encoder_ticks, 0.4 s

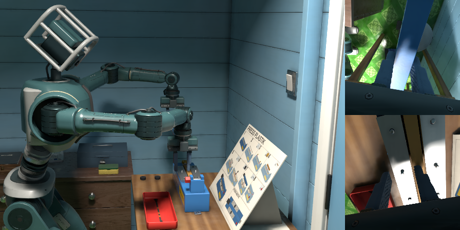R joints 90 21 -95 85 -90 85 -26, 498 -65 900, 0 -1 -100, 100 0 0, 38. L joints 112 56 -115 77 103 -86 -73, 519 406 972, 0 -1 -100, 100 -1 0, 25. Torso joints 359. Base. Camera 230 -1763 1477, 13 97 -21, 99 -13 2
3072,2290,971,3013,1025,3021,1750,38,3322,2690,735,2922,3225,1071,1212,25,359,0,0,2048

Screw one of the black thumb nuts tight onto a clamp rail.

3086,2241,983,3085,1034,3037,1869,38,3323,2690,735,2923,3225,1069,1212,0,359,0,0,2048
